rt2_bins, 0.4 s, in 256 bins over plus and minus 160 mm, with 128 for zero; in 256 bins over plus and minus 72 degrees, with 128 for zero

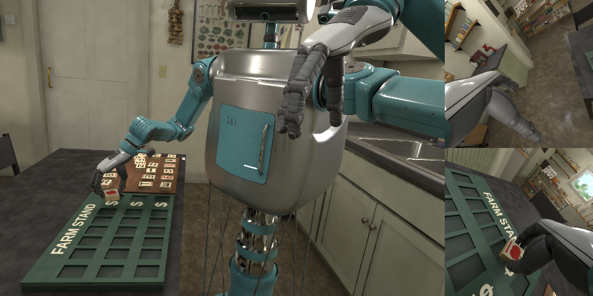R 377 -308 832, 0 0 -100, 97 -24 0, 36, tips 15 21 124, 21 71 125, 4 72 125. L 387 339 1183, 0 0 -100, -100 0 0, 96, tips 15 12 123, 21 -106 124, 4 -106 125. Base. Camera 709 509 1234, -68 -69 -27, -73 68 9

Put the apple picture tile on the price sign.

0 187 200 128 128 128 175 201 128 129 128 128 127 128 128 128 128 128 128 128 128 128 128 0 128 128 128 128 128 128 128 128 128 128 128 128
